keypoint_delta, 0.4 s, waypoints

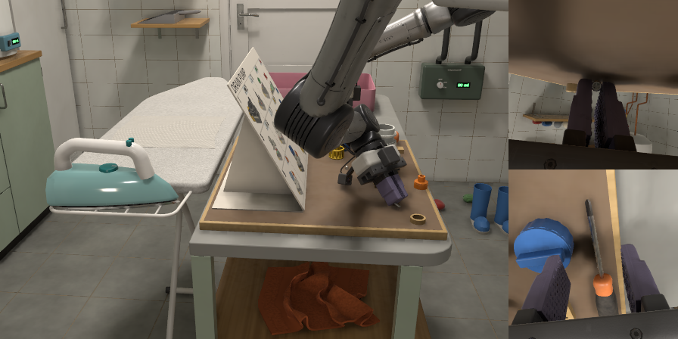R 231 441 1440, 0 100 0, 11 0 99, 50. L 286 481 1027, 39 70 -60, 84 0 55, 8. Base. Camera 523, -1 38 93, 100 1 0

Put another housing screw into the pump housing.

R500500500 L522446494458540533470540544 B500500500
